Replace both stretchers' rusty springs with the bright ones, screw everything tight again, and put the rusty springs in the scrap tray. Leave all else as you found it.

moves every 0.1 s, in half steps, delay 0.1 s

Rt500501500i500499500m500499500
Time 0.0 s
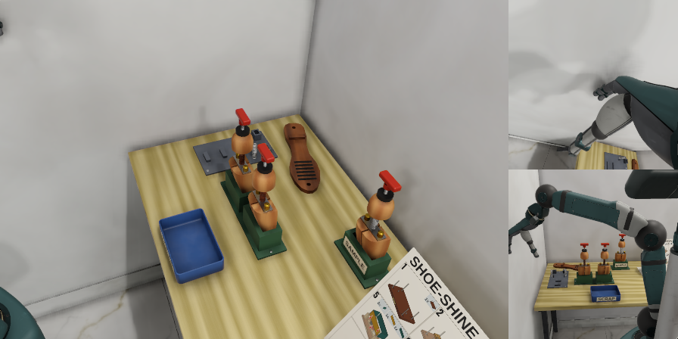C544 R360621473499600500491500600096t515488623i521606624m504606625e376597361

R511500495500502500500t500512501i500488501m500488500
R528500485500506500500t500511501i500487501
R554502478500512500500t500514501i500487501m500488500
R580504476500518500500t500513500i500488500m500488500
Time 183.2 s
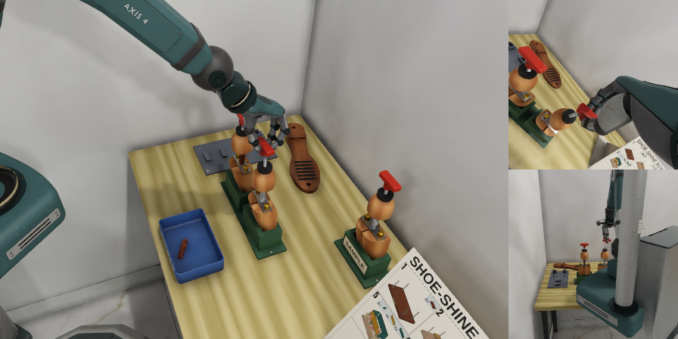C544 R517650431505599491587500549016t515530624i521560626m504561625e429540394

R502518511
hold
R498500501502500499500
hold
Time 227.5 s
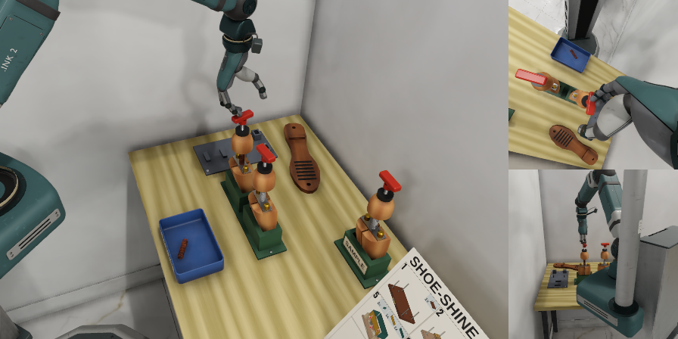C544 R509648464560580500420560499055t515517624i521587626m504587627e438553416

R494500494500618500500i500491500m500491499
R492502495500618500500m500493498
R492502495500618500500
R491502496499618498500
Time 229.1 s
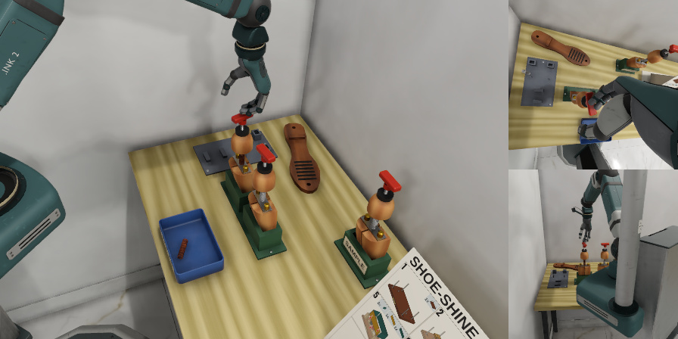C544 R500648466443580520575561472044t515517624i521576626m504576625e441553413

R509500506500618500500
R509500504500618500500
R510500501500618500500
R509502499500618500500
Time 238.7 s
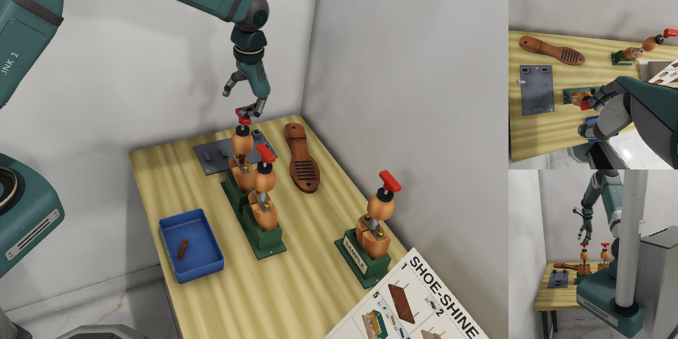C544 R500650466443580517577560477042t515517624i521574625m504574625e442554414

R496516490498380501500i500510501m500512502
R498516489497382502500i500511501
R501516490498380504500
R504516491498380504500m500512502
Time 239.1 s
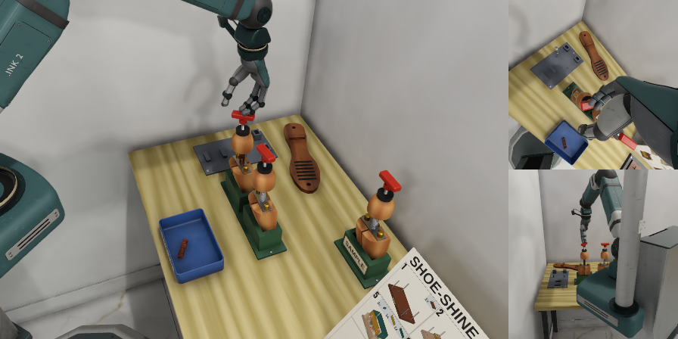C544 R500650463451581468568559544042t515517624i521575625m504575625e443556416

R506516491497380502500i500511501
R507518493497382502500i500512501
R508518495497380502500m500513502
R511518498497380502500
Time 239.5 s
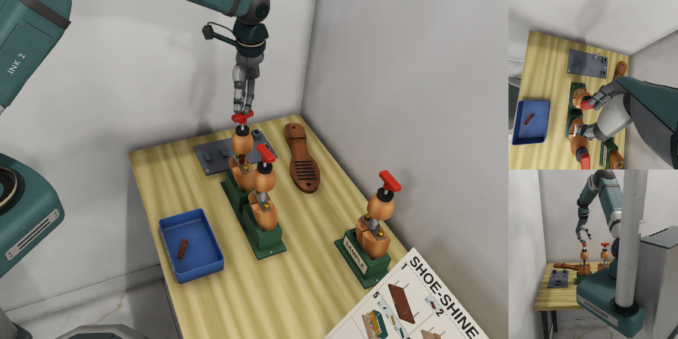C544 R503650460494581441510559580043t515517624i521575625m504575625e442557418

R512518500495380503500i500513501
R510518501497380502500
R509518504497380502500m499513502
R510518505497382502500i500513501
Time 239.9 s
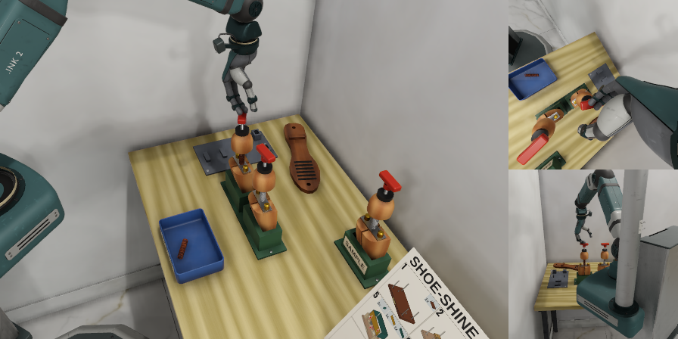C544 R507650461542580457445560558043t515517624i521575625m504575625e440556418

R509518506497382502500i500514501
R507518507498384501500
R505518508498396501500m500513502
R503518508500414500500i500514500
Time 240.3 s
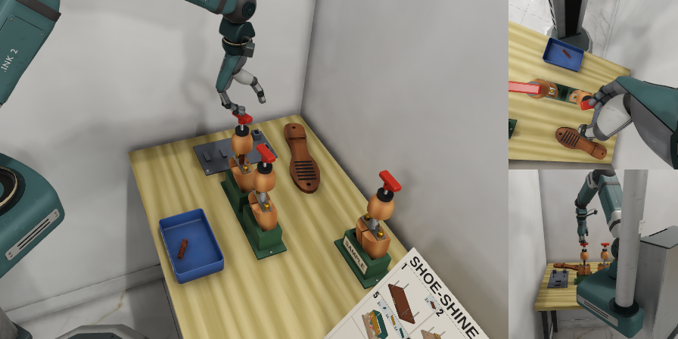C544 R509650464560580503420560496043t515517624i521575626m504576625e438553417

R505508508500444500500
R508498505500476500500
R506494501500514500500
R500492496500546500500i500507500m500507500
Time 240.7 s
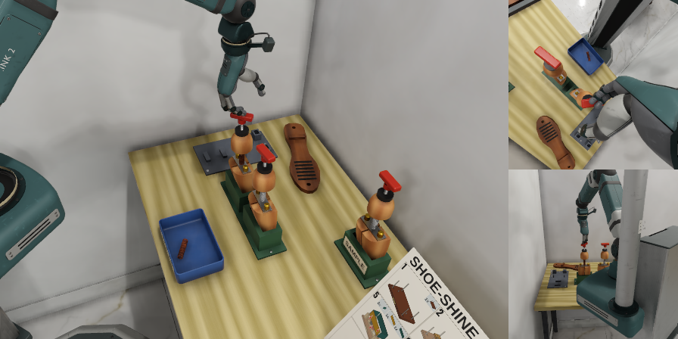C544 R509649466553580527429560463049t515517624i521581626m504581626e438552416

R495494492500576500500i501503500m500502500
R494494490499600498500i501498500m500497499
R495498492499612498500i500491500m500491499
R495500492500616500500i500490500m500491499
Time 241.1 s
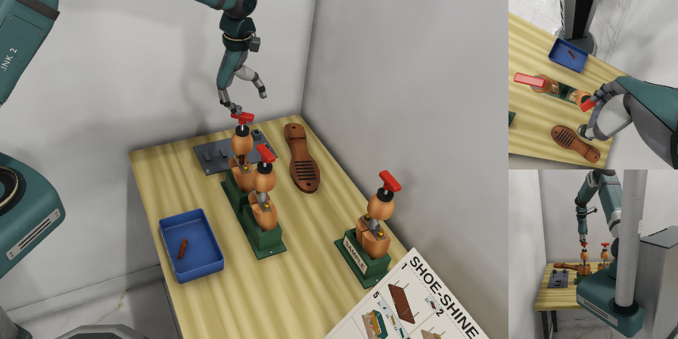C544 R509647464560580497420560503054t515517624i522587626m504586627e438553416

R493502493500618500500m500493499
R493502493499618498500i500496500
R492502495500618500500
R492502498500618500500
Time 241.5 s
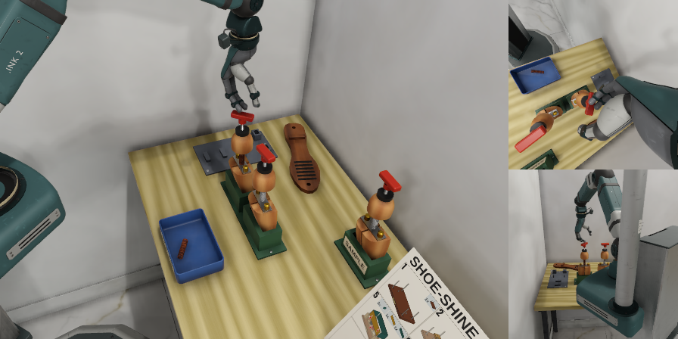C544 R507647460537580452450560563045t515517624i521577626m504577625e440556418

R489502502500618500500
R490502504499618498500
R490502504499616498500
R492502505499618498500
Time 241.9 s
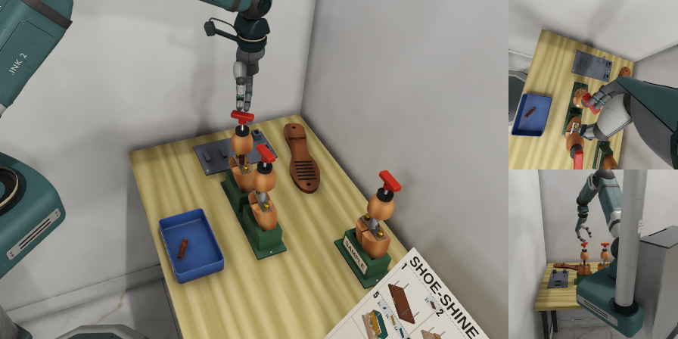C544 R503648460487579441516561578044t515517624i521576626m504577625e442557417

R495502508499618498500
R496502509499616498500
R496502509499612498500
R498500508500602500500
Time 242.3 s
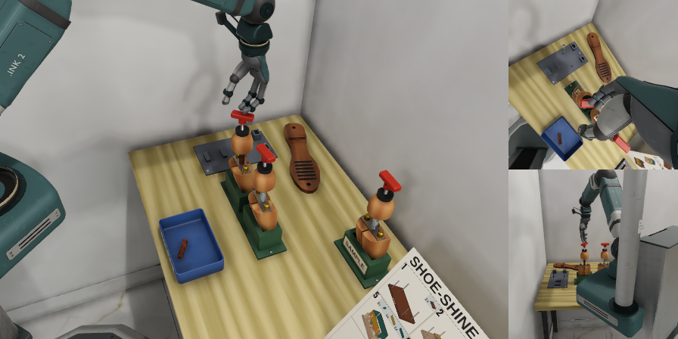C544 R500648463446579471570561537044t515517624i521576626m504577625e443556415

R501500506500580500500
R503502505500554500500
R502502503500528500500
hold
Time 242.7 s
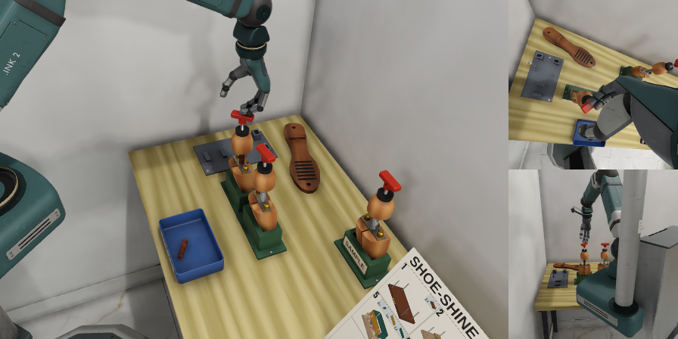C544 R500648466440580506579561491044t515517624i521576626m504577625e441554414

hold
R497508499
R497516499
R498520501502494499500
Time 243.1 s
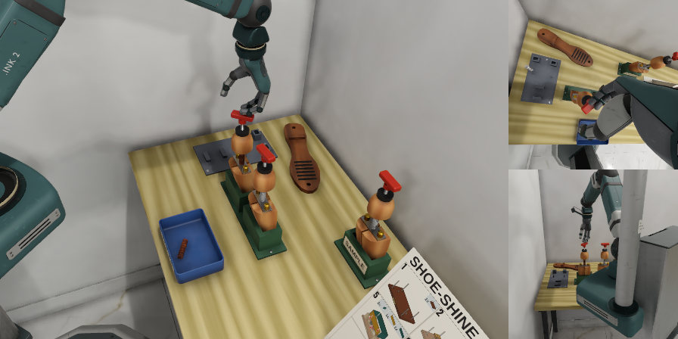C544 R500649466440580509579561488044t515517624i521576626m504577625e441554414

R499518498500484500500
R496516498498460501500i500503500
R495516496498436501500m500505501
R496514493498412501500i499506500m501507502
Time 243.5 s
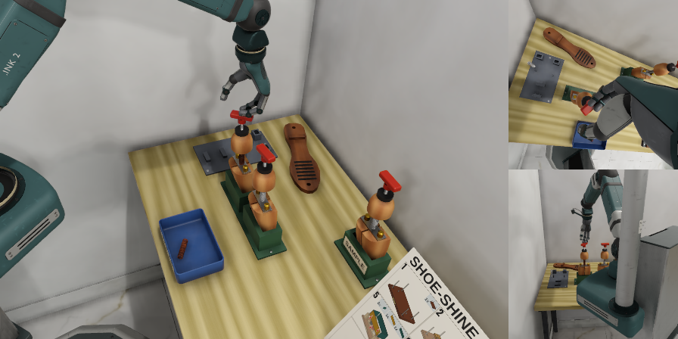C544 R500650465440580501580560499040t515517624i521572625m504571624e442555414

R496514490497396502500m501508503
R499514491497388502500i499507501m501509503
R501514490497386502500i500507501m501510502
R502514492496386505500i500508501m501510502
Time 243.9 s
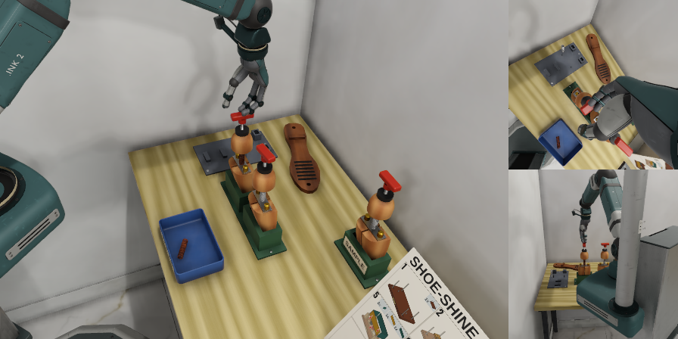C544 R501650462455581462562558552040t515517624i521573624m504572625e443556416

R505514492496388505500i500509501m501511502
R506514494496396505500
R506514494498410504500i500509501m501512501
R505508492498438504500i500510501
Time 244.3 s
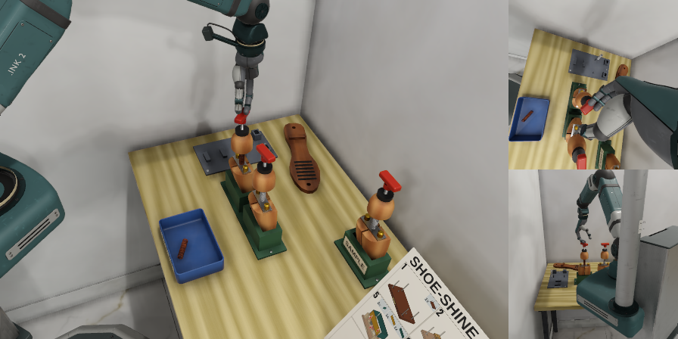C544 R503650460497581441506559580041t515517624i521574625m504573625e442557418

R503498493498466504500m501512501
R501490497
R499484503499494503500i500506501m500507502
R498486504498498501500m500503501
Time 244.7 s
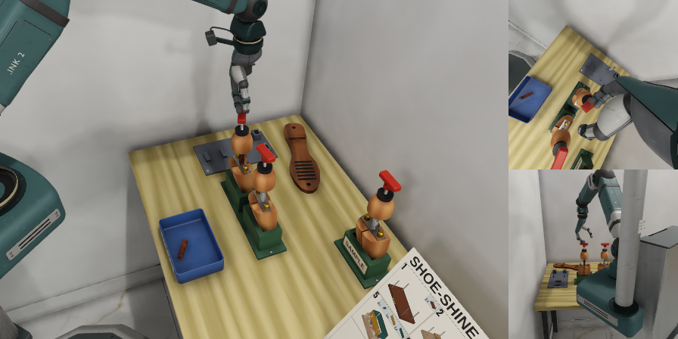C544 R505649459514580442482560578049t515517624i521581626m505582626e441556417

Ri500495500m499495500
Ri500493500m499492499
Ri500494499m499492498
R501500502500502500500i500497499m500496499
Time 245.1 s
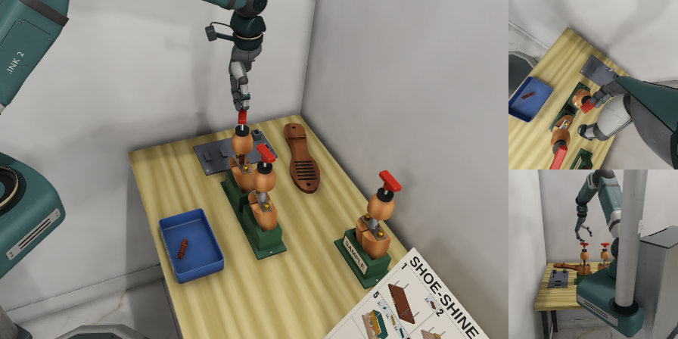C544 R504647460514580441481560578048t515517624i521579626m504581626e441556417

R501500502506518494500
R502502503511540488500
R504502502522568482500
R505502504531588478500
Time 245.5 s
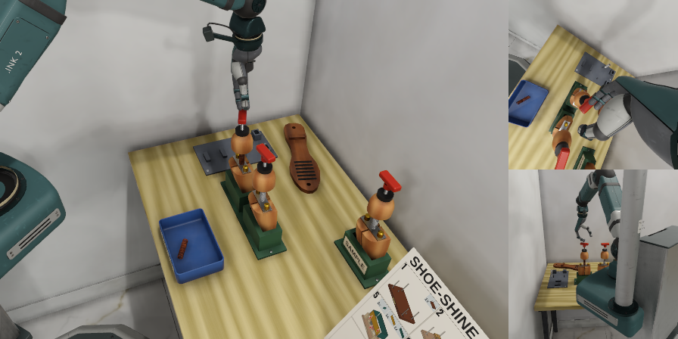C544 R505647460509582443495558582044t515517624i521576625m504577625e440554416

R502502503539598480500
R501502502548600482500
R502502499554600485500
R499502498560598491500
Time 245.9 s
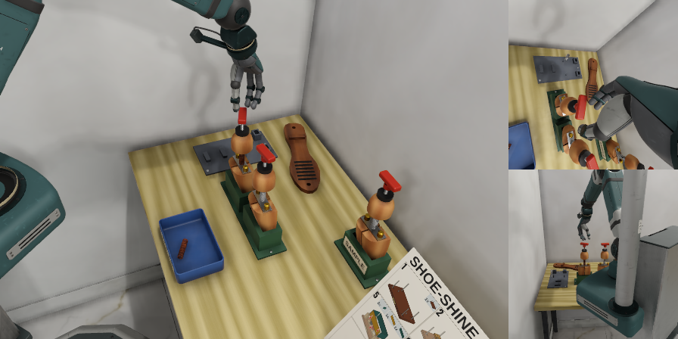C544 R505648462490594469559531574044t515517624i521576625m504577625e433547409

R498506497567594494500
R497512495571586496500
R497520495566572499500
R498530497555554501500
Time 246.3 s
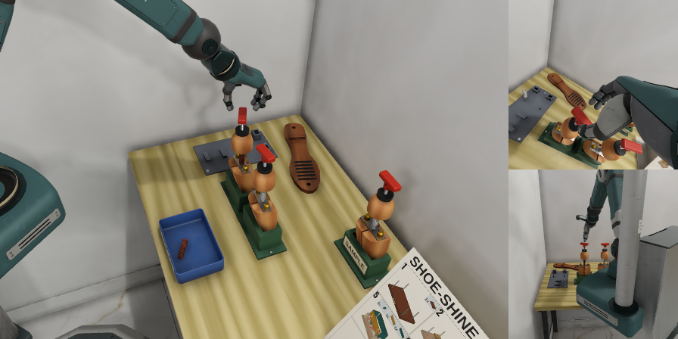C544 R504650463491597524597503525044t515517624i521576625m504577625e427541403

R499538498533530500500
R500538500
R502524499503502501500
hold
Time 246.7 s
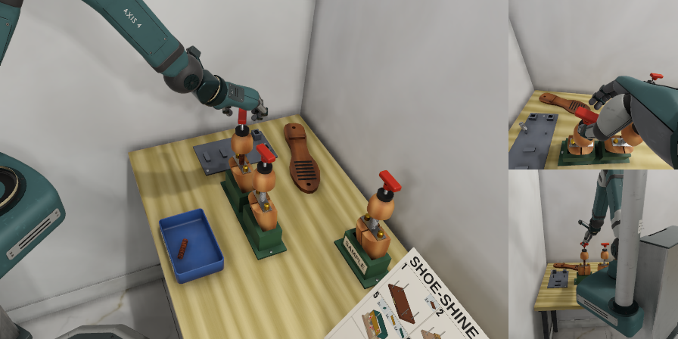C544 R504656464500587550600500500044t515517624i521576625m504577625e430543404

R500500500
hold
Rt500505500i500495500m500494500
Rt500511500i500489500m500488500
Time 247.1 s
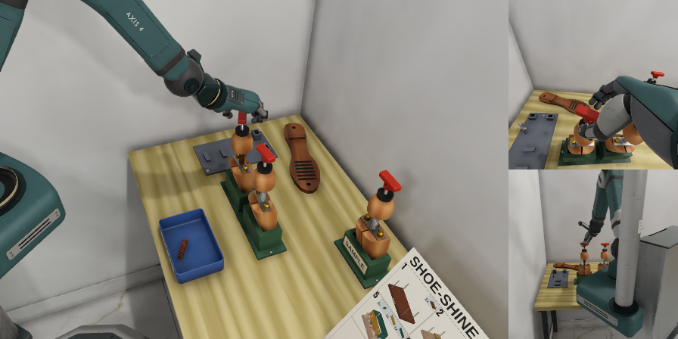C544 R504658464500587550600500500044t515517624i521576625m504577625e431544405

Ri500489500m500488500
Rt500510500i500489500m500488500
Rt500509500i500496500m500495500
Rt500502500i500496500m500496500
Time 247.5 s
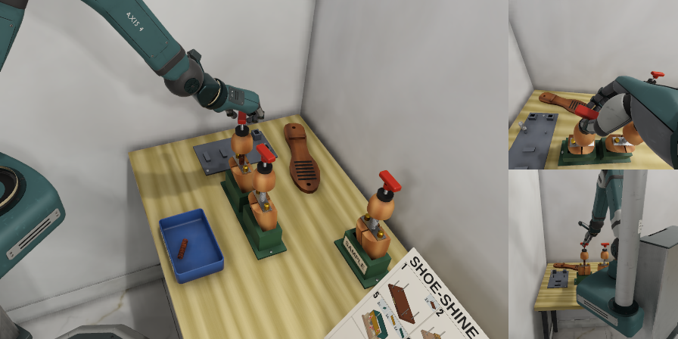C544 R504658464500587550600500500019t515529624i521563625m504563626e431544405

Rt500499500i500499500m500498499
Rt501502499i500496499m500497499
Rt501507498i500495498m500496498
Rt501509497i500495498
R500500500497498499500t501510497i500494498m500495498
R501498502490490499500t501509498
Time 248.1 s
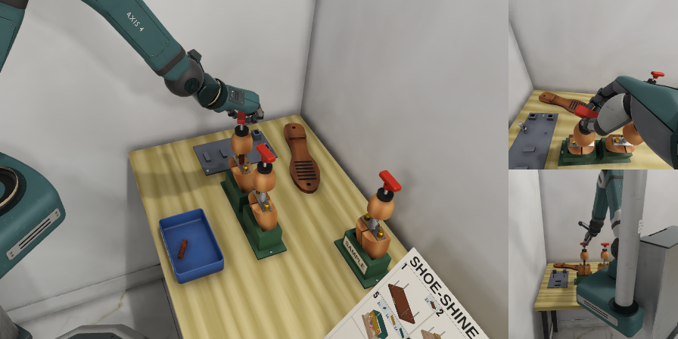C544 R504658464500587550600500500016t515530624i521561625m504561625e431544405

R502498503480482498500
R501498506475474497500m500496499
R501498506471468495500
R499498506471466495500
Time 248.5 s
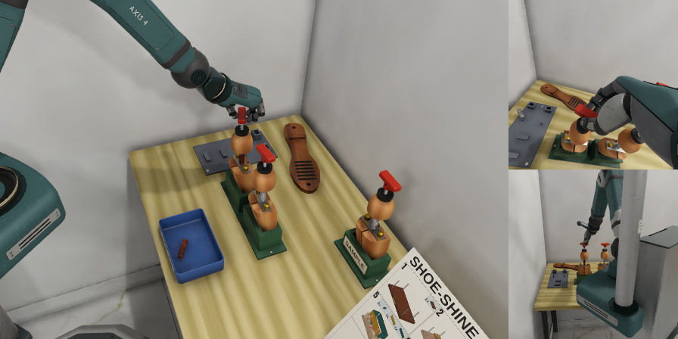C544 R504658464495593536599499515016t516530624i521561625m504561625e431544405

R499498506471466495500
R499500506473464491500
R499500506475464490500
R498500504476464489500t499509498
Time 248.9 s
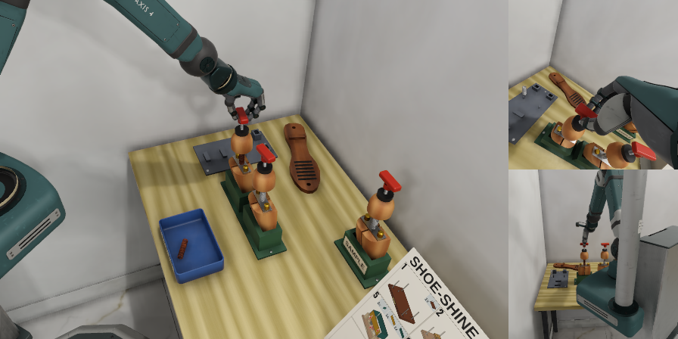C544 R504657464495599514591499540016t516530624i521561625m504560625e431544406

R498500504478464488500
R498502504481466488500
R497502502485474491500
R498498501497496499500
